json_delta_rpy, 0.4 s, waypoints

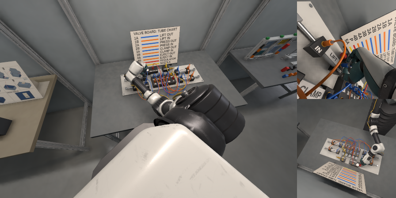R 492 -460 62, -24 -40 -88, 86 -51 0, 10, tips 18 29 107, 17 65 108, 6 43 77, -11 40 68, -21 39 60. Base. Head -45 60. Camera 41 -50 695, 35 -35 -87, -71 -71 0

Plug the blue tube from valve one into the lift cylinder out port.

{"arm": {"position": {"x": 0.0, "y": -0.5, "z": 5.7}, "rotation": {"roll": 10.9, "pitch": -6.5, "yaw": -0.6}, "grip": 0.10, "thumb": {"thumb_x": 0.1, "thumb_y": -0.7, "thumb_z": 0.1}, "index": {"index_x": -0.5, "index_y": -0.1, "index_z": 0.3}, "middle": {"middle_x": 0.0, "middle_y": 0.0, "middle_z": 1.0}, "ring": {"ring_x": 0.8, "ring_y": 0.0, "ring_z": -2.1}, "little": {"little_x": 0.3, "little_y": 0.0, "little_z": 0.4}}, "base": {"forward": 0.0, "left": -0.1, "turn_left": 0.0}}
